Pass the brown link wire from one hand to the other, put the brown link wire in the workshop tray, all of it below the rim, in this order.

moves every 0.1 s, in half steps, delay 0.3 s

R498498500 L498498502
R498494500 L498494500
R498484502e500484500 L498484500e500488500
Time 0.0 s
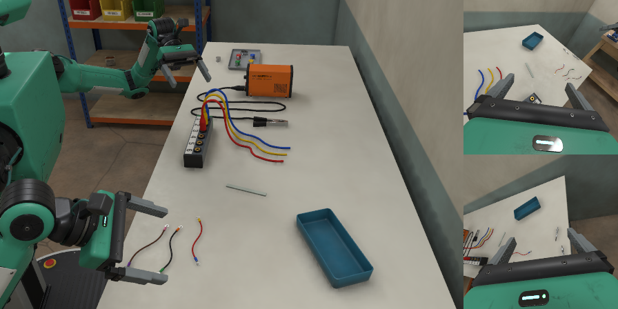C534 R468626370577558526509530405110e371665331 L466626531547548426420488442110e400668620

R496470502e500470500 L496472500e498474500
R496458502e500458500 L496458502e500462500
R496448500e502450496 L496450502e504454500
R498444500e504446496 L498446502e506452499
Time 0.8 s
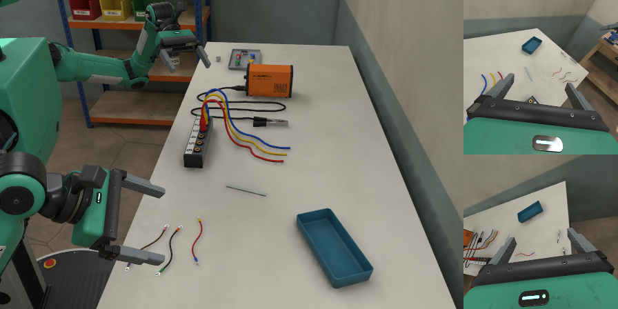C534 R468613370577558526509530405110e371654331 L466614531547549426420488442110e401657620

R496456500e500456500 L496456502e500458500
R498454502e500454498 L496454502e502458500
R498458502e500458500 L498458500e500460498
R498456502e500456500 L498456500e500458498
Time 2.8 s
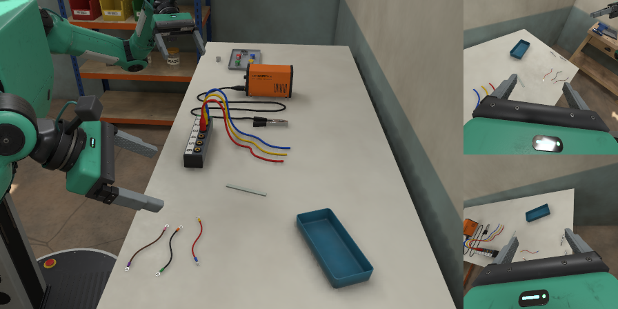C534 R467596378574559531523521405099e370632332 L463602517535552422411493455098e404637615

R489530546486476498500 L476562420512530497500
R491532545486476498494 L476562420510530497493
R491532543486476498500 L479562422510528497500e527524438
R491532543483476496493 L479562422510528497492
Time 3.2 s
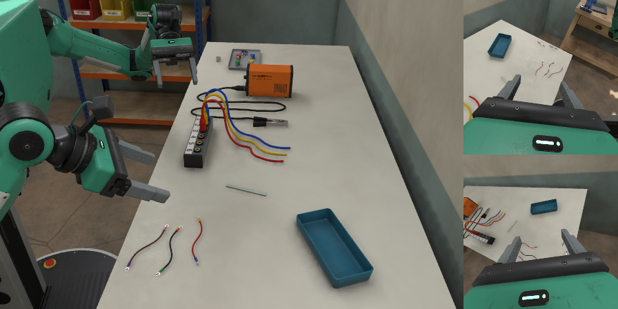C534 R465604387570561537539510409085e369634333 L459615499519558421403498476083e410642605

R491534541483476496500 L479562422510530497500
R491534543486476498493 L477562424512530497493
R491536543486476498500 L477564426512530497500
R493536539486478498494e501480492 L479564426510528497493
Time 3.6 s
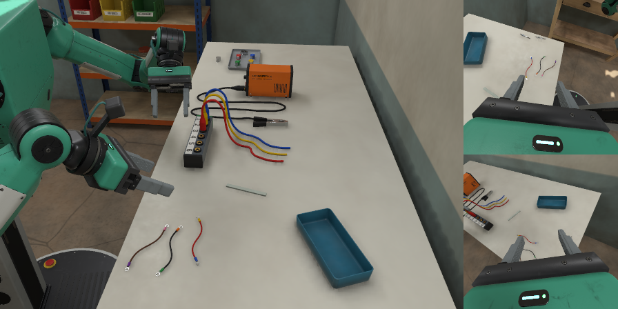C534 R464611396564565541555498417072e369634333 L455629481503564423400501497068e416647592

R492536537486478498500 L479566428510528497500
R493538539486476498493 L477566428511530495492
R494540537486476498500 L480566430511528495500
R496540535486476498493 L480568430510528497493
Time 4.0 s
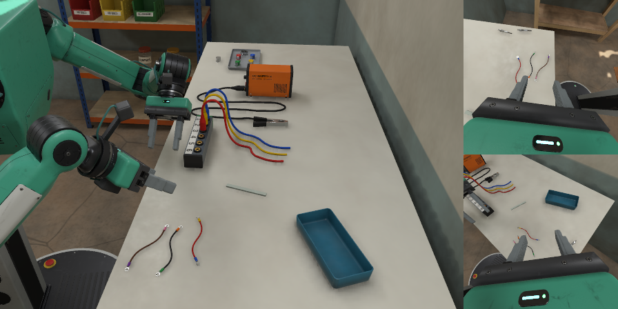C534 R463620405558568544568489428059e369631332 L451644465488570429402503519054e422649579

R496540533485476496500 L478572432510530497500e511508424
R496542531485476496494 L478572436510530497493e507506423
R497544529486476498500 L479576440510528497500
R499544524486478498500 L479576444509528495500
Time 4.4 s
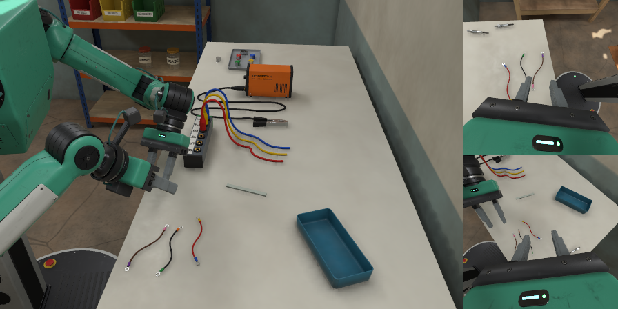C534 R462629412551572546580480443045e371627330 L447659449475576439409503541039e426650564

R500542520486480498500 L482572454509524495500
R500536516490482497500 L484562468508520497500
R499528512494488499500 L488550481504512498500
R499522510 L491536489
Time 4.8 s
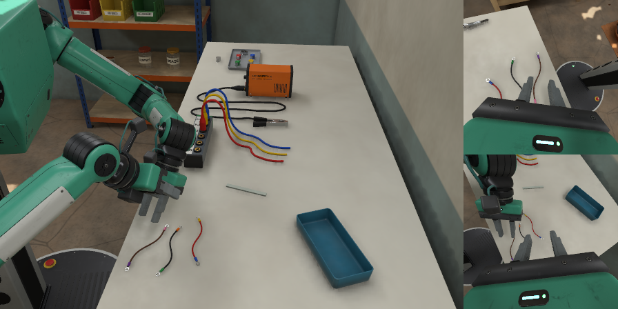C534 R463639418545576546587473460039e375621328 L443676436465580452420501560032e427651548

R499512506 L496516496
L498504500
hold
hold
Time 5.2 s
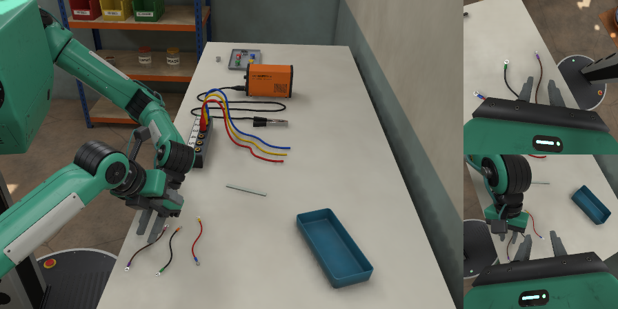C534 R463645419542578546590471467039e377622329 L441686431463582457424500565032e427651541

hold
hold
R496496502 L496496502
R496494502
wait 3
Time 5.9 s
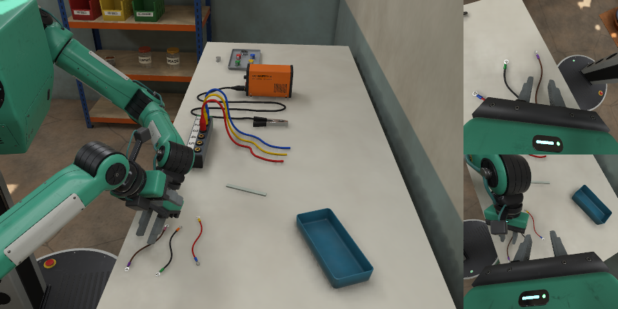C534 R463645420542578546590471467039e377623329 L441686431463582456424501565032e426652541

L498500500
L498504500
L498508500
L498510500
L498510500
L498510500
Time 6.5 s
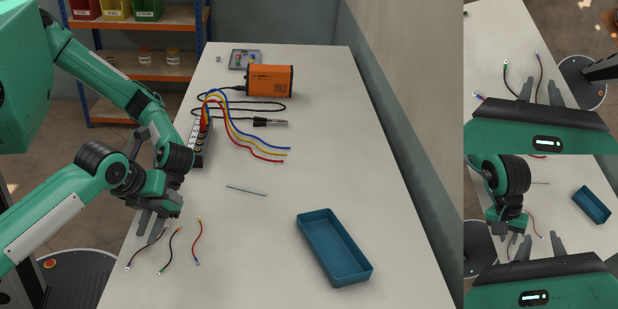C534 R463645420542578546590471467039e377622329 L441686431463582456424501565032e426652541

L496508500
L496508500
L498510500
L498510500
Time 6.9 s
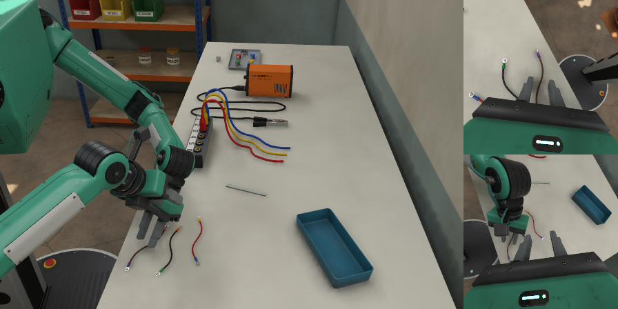C534 R463645420542578546590471467039e377622329 L441689431463582457424501565032e426652540

L498510502
L498498502
hold
hold
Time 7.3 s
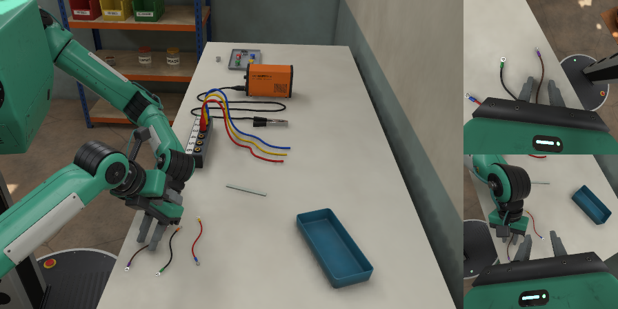C534 R463645420542578546590471467039e377622329 L441691431463582456424501565032e425653540

hold
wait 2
L498498502500500500468
hold
hold
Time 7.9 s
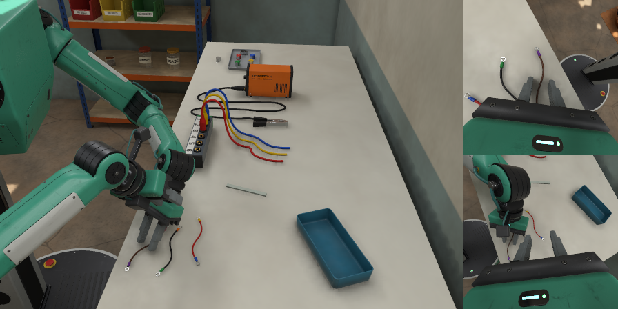C534 R463645420542578546590471467039e377622329 L441691431463582456424501565032e425653540

hold
hold
hold
L500480500
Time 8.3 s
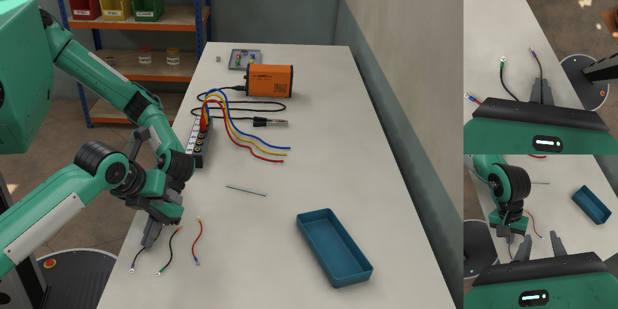C534 R463645420542578546590471467039e377622329 L441691431463582457424500565003e425653540

L504458502500498498500
L516434502495492493500
L531420504493488489500
L543420505490486487500
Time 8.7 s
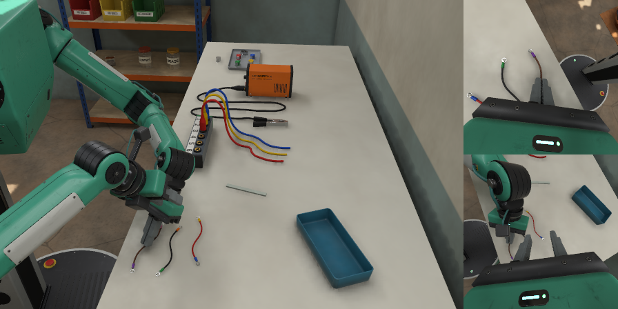C534 R463645420542578546590471467039e377622329 L441688431463582456424501565003e425653540

L555424506490486485500
L563430509490486485500e517476510
L570432510490486485500
L570440512490486487500
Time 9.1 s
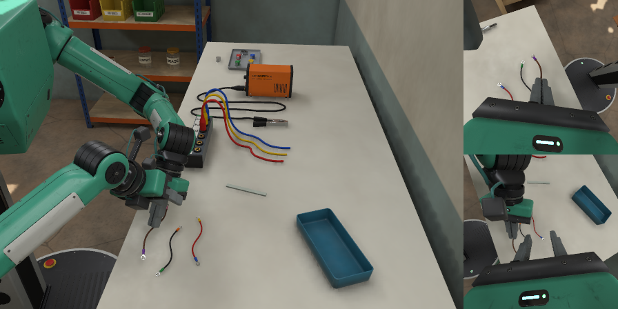C534 R463645420542578546590471467039e377622329 L449673431474582449419510558003e430647544

L572442512490486487500
L557452509493488489500
L537462506495492491500
L516478502497496494500
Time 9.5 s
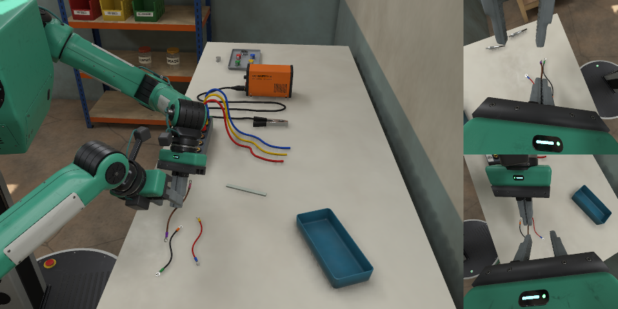C534 R463645420542578546590471467039e377622329 L464659433488580442415522548003e434642547

hold
hold
hold
hold
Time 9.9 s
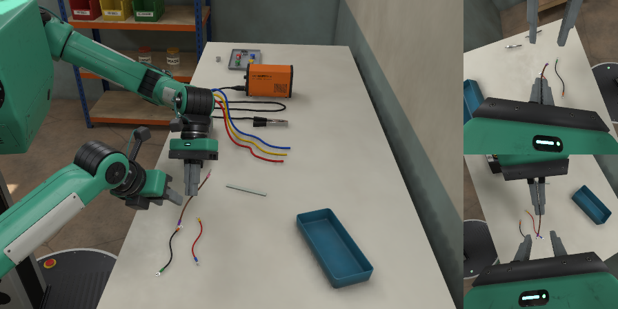C534 R463645420542578546590471467039e377622329 L471653434496579439414528543003e436638548

hold
L496500502
hold
hold
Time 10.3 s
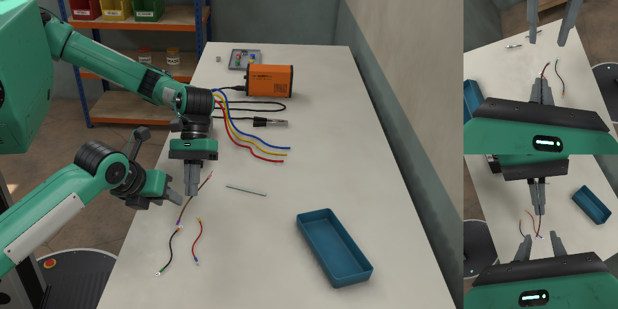C534 R463645420542578546590471467039e377622329 L471653434496579439414528543003e436638548

hold
R501510510
R504524518
R511538527
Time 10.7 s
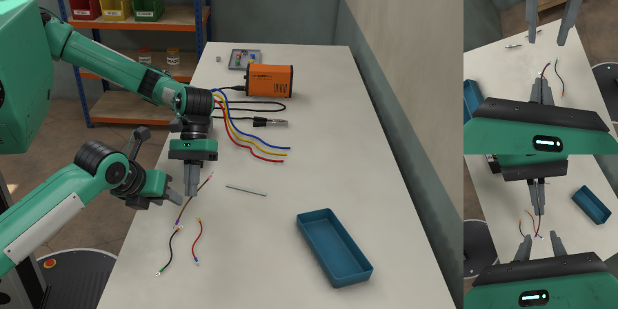C534 R463645420542578546590471467039e377622329 L471653434495579439414528543003e436638548

R518548534
R520548534
R517540528
R513528521
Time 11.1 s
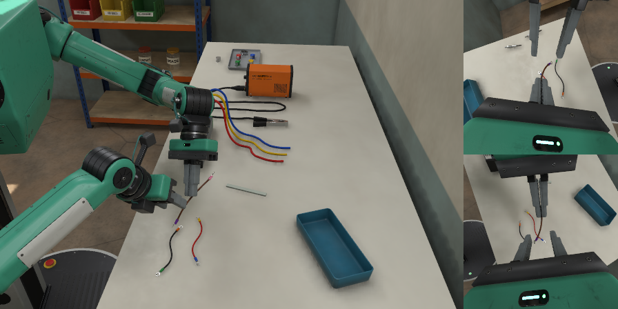C534 R465652424542578546590471467039e379628331 L471653434496579439414528543003e436638548

R510520513
R505510507
hold
hold
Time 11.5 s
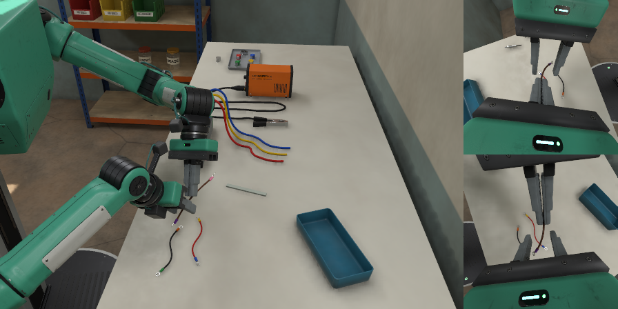C534 R469660429542578546590471467039e384638338 L471653434495579439414528543003e436638548

R496498502500500500460
hold
hold
hold
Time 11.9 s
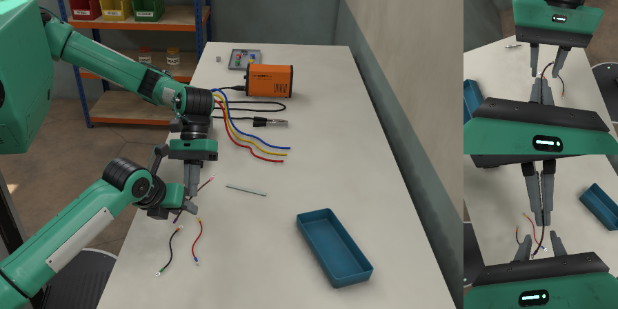C534 R470661429542578546590471467039e384640339 L471653434495579439414528543003e436638548

hold
hold
hold
hold
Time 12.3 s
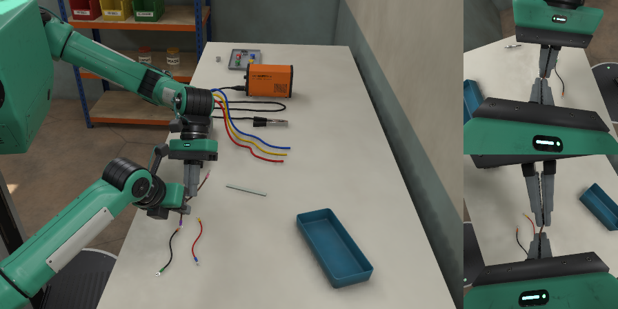C534 R469661429542578546590471467002e384640339 L471653434495579439414528543003e436638548

hold
L498498502500498498530
hold
L498496502500500500500
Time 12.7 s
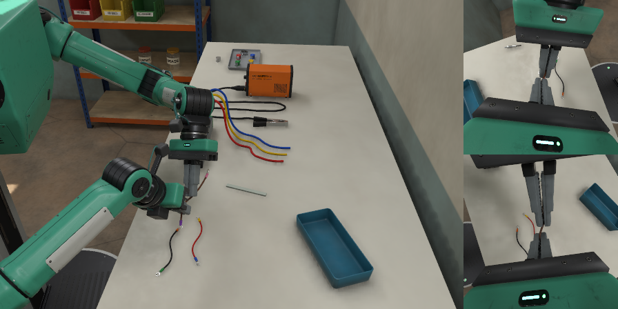C534 R469661429542578546590471467002e384640339 L471653434495579439414528543003e436638548

R498496500
R500492500500502500500 L496494504
R506482499502506500500 L498480516
R516468500504512500500 L500464532500498500500
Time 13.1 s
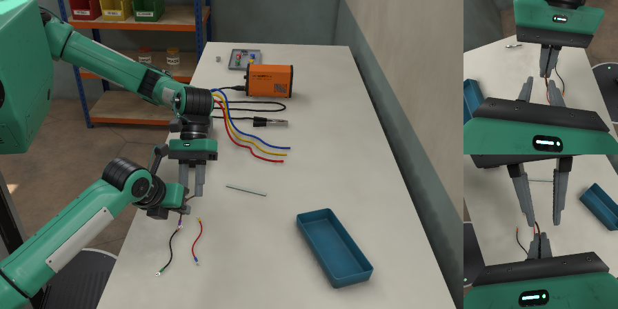C534 R469661429542578546590471467002e384640339 L471653434496579439414529543033e436638548

R524458501508524499500 L504448552500492500500
R532454502510532501500 L504442566498488500500e502490548
R536454502512536501500 L502450566498488500500e498494549
R540458501512536501500 L501466560500488500500e495496543
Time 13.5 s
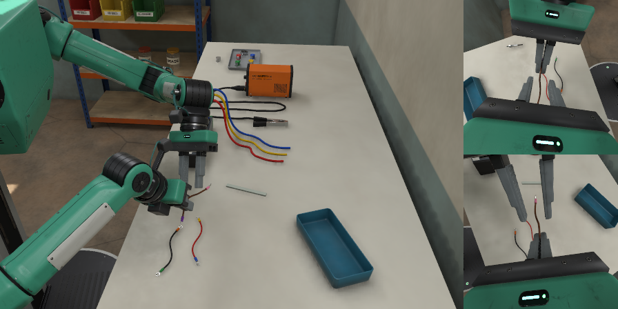C534 R472657429545577545587472460002e386640339 L471648439497579439414528542033e437636551

R542462501510536501500 L501478546500490500500
R544466501510536501500 L500488532500494500500
R549470502512536499500 L498496518
R549474504512536499500
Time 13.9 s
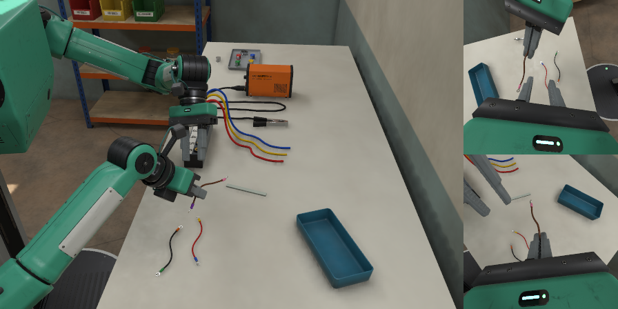C534 R480648429555574539574478437002e392644345 L472639452503579438410529533033e436635562

R549476504510536501500
R551478506510536501500
R551482506512536501500
R551486506512536499500e545522557
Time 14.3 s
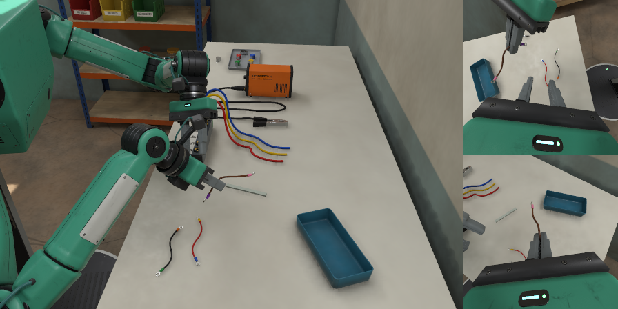C534 R491642429564571529555485418002e401650353 L473638455503579438410529532033e435635565

R551488504512536499500e543520559
R551490506510536501500
R551492506510536501500
R551494506512536501500e543490537
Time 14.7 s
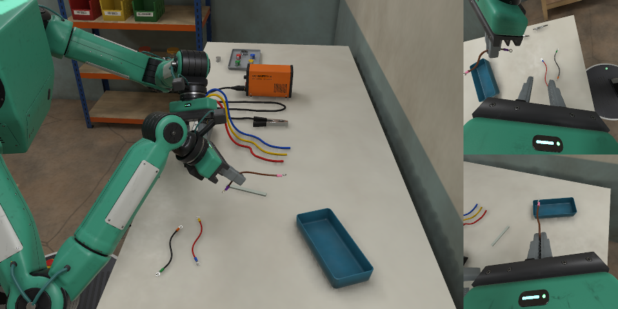C534 R503639430570570517531493405002e412654364 L473638455503579439410529532033e435635565

R549498508512536501500e544472517
R549500506510534499500e545462507
R549502506512534499500e545460509
R549504506512536501500e546458513
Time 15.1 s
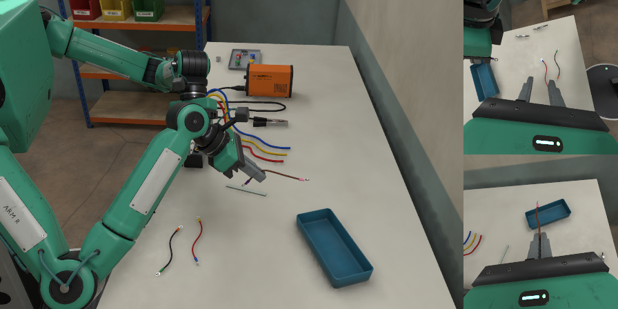C534 R515638431572570504504502400002e421655375 L473638455503579439410529532033e436635565

R549506506512536501500e546456517
R547508508512534501500e545458519 L498498502
R545510509512534501500e543458521
R545512507512534501500e541458525
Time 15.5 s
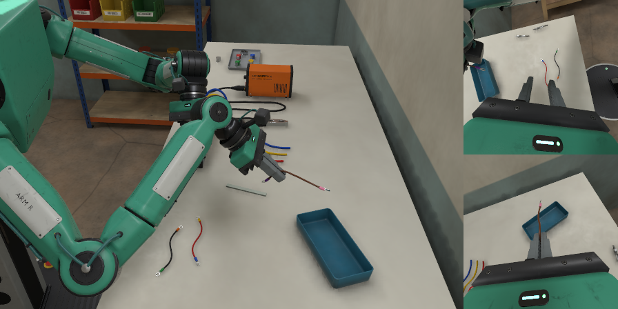C534 R526640432571570491478510403002e431646377 L473638455503579439410529532033e436635565

R545516507512536501500e542458529
R543518509510536501500e540458532
R541520509510534501500e538458536
R541522507512534501500e535458538
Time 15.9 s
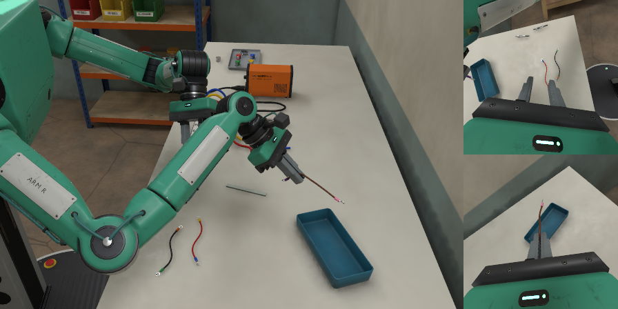C534 R537643433566572479453518414002e440637381 L473638455503579439410529532033e436634565

R539526507512534501500e533460540
R535530508512536501500e534460546
R533534508512534501500e530464549
R531534506512534499500e528466551
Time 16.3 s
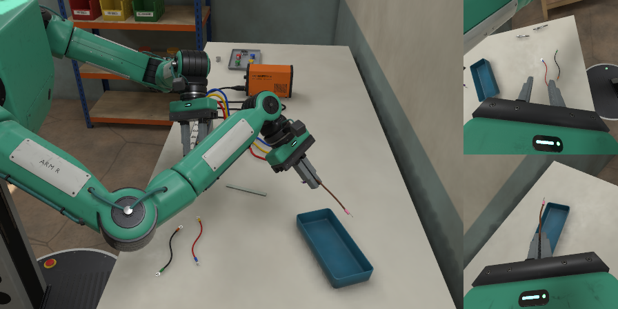C534 R546649434558575469432524431002e448628388 L473638455503579439410529532033e436634565

R523532503510530499500e524474550
R517528504508524501500e517478544
R510520503506518501500e512482537
R504512502504512500500e509490527
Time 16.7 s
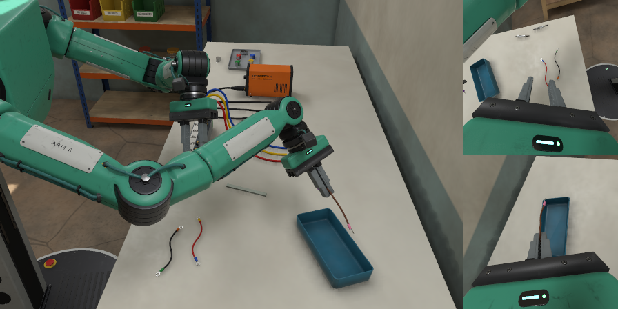C534 R554657436549578461417529453002e454620398 L473638455503579439410529532033e436635565

R500506502502506500500
hold
hold
hold
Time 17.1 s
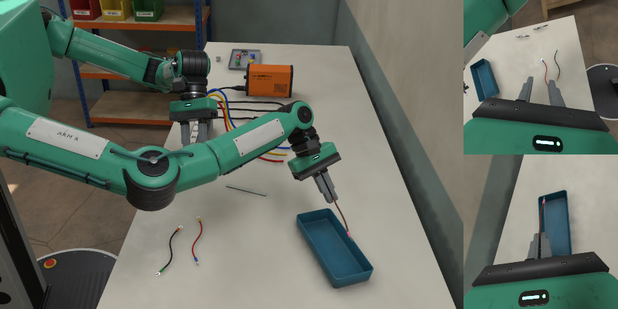C534 R556661436544580459411530465002e456616404 L473638455503579439410529532033e436634565

hold
hold
R497508494e502494502
R499520488e502492500
